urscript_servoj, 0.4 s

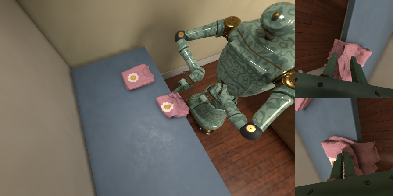R joints 87 28 -108 118 53 -100 45, 516 -85 62, 71 0 -70, -70 0 -71, 5. L joints 81 26 -106 126 56 -116 55, 457 76 60, 71 1 -71, 71 0 71, 31. Torso joints 270. Base. Camera 892 319 971, -16 -43 -89, -92 38 -2
servoj([1.5162, 0.4828, -1.8796, 2.0535, 0.9176, -1.7435, 0.7852]) # right
rq_move(244) # right
servoj([1.4056, 0.4592, -1.8474, 2.2069, 0.9853, -2.0327, 0.9659]) # left
rq_move(184) # left
set_torso([0.270])
set_base([0.000, 0.000, 0.0000])

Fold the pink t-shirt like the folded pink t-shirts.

rq_move(239) # right
